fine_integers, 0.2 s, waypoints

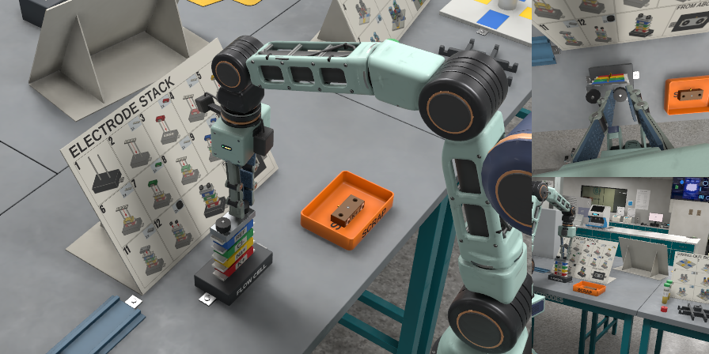R 481 28 166, 0 0 -100, 16 -99 0, 24. Base. Camera -180 880 1182, 43 -61 -67, -81 -59 1
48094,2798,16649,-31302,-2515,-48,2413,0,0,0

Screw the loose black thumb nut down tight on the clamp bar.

48023,2653,16685,-29268,11422,-56,1563,-3,8,0
